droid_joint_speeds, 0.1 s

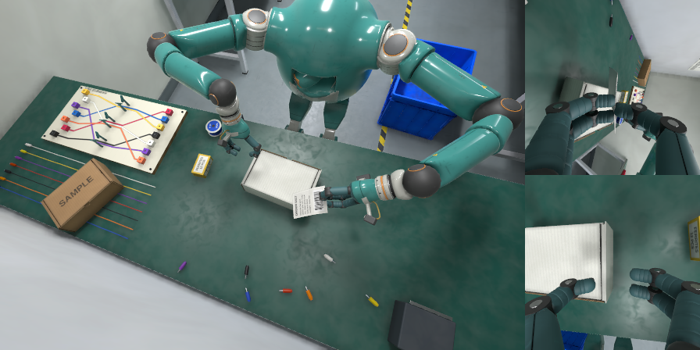R joints 119 75 -72 118 -86 78 -16, 506 -136 112, 24 18 -95, -2 -98 -19, 42, tips 0 -30 130, 12 29 131, -12 29 131. L joints 93 82 -52 98 -50 49 -43, 598 148 170, 28 -80 -52, 19 -49 85, 0, tips 0 10 129, 12 -4 130, -12 -3 131. Torso joints 347. Base. Camera 814 133 824, -33 -24 -91, -35 93 -12

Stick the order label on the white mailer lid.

[0.01, 0.00, 0.00, 0.00, 0.00, 0.00, 0.00, 0.67, 0.000, 0.000, 0.000, 0.000, 0.000, 0.000, 0.000, 0.000, 0.000, 0.23, -0.49, -0.09, -0.01, 0.11, 0.29, -0.30, 1.00, 0.000, 0.000, 0.000, 0.000, 0.000, 0.000, 0.000, 0.000, 0.000, -0.002, 0.000, 0.000, 0.00]
